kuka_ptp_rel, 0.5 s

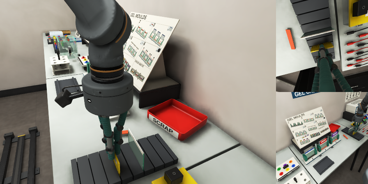R joints 29 14 44 94 -13 49 -83, 499 -353 66, 0 -1 -100, 47 -88 1, 8. Torso joints 751. Base. Camera 410 -656 399, 40 79 -47, 90 -44 2

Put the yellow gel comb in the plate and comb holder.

PTP_REL {A1 -0.12, A2 0.18, A3 1.13, A4 0.29, A5 0.47, A6 -1.69, A7 0.45}
GRIP(0.0)
